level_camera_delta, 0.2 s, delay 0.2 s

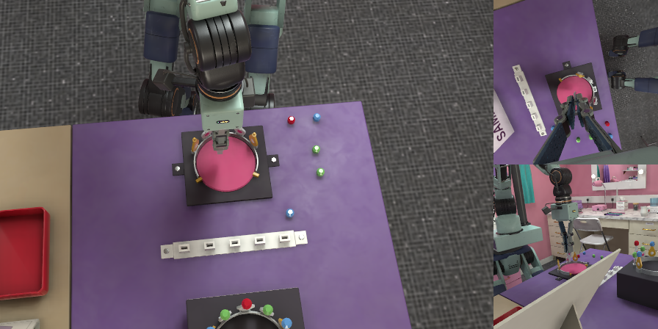R -9 839 390, 0 100 -1, -12 1 99, 6. Camera 947, 4 93 38, 100 -4 0

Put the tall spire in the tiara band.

R505514555501500500494
